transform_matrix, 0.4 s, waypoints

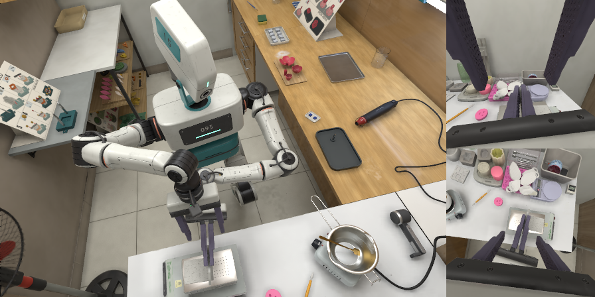R 515 -116 278, 26 -4 -96, -14 -99 0, 86. L 578 -138 205, 94 -26 -22, -24 -96 14, 6. Base. Camera 781 -63 990, -59 10 -80, 32 94 -12
right matrix: 0.955 -0.136 0.263 0.515 -0.131 -0.991 -0.037 -0.116 0.266 0.001 -0.964 0.278; gripper: 0.086
left matrix: 0.254 -0.237 0.938 0.578 0.081 -0.961 -0.265 -0.138 0.964 0.143 -0.224 0.205; gripper: 0.006
base: 0.000 0.000 0.000

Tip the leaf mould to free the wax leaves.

right matrix: 0.955 -0.136 0.263 0.515 -0.131 -0.991 -0.036 -0.116 0.266 0.000 -0.964 0.278
left matrix: 0.183 -0.235 0.955 0.572 -0.197 -0.960 -0.199 -0.162 0.963 -0.152 -0.222 0.205; gripper: 0.000
